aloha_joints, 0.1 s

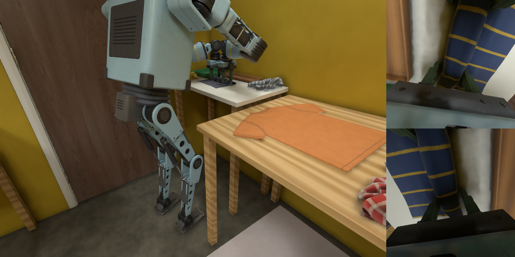R joints 70 16 -70 84 54 -93 -14, 474 -58 816, 0 1 -100, 97 -26 0, 51. L joints 54 -1 -35 75 20 -106 -70, 509 61 816, 0 0 -100, -96 26 0, 52. Torso joints 476. Base. Camera -597 -796 1127, 63 63 -44, 69 -73 -6
[0.943, -0.022, -0.603, 1.305, 0.349, -1.853, -1.223, 0.47, 1.221, 0.279, -1.230, 1.469, 0.947, -1.617, -0.247, 0.47, 0.476, 0.000, 0.000, 0.000]

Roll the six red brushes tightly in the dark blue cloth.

[0.952, -0.026, -0.603, 1.287, 0.350, -1.846, -1.226, 0.53, 1.225, 0.277, -1.228, 1.457, 0.948, -1.614, -0.255, 0.53, 0.476, 0.000, 0.000, 0.000]
